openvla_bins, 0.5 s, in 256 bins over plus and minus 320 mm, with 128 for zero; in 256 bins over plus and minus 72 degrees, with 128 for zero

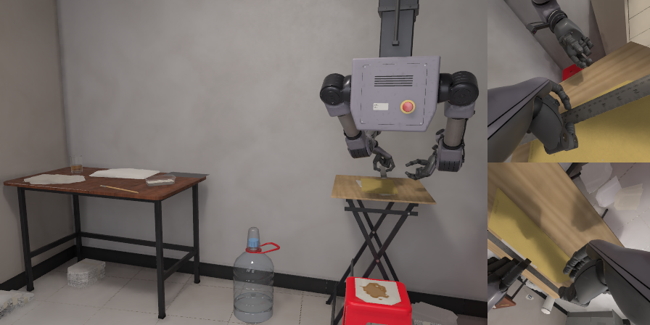R 812 33 1960, -99 4 11, 6 98 16, 24, tips 15 27 124, 22 66 125, 5 66 125, -11 40 66, -27 38 60. L 727 50 2070, -2 99 13, -99 -4 12, 13, tips 14 -26 109, 22 -64 109, 5 -45 63, -12 -42 56, -28 -40 51. Base. Camera 1279, 0 -99 -17

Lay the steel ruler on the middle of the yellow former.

134 125 123 129 128 128 64 128 128 128 128 128 128 128 128 128 128 128 128 128 128 128 128 128 128 128 128 128 0 128 128 128 128 128 128 128 128 128 128 128 128 128 128 128 128 128 128
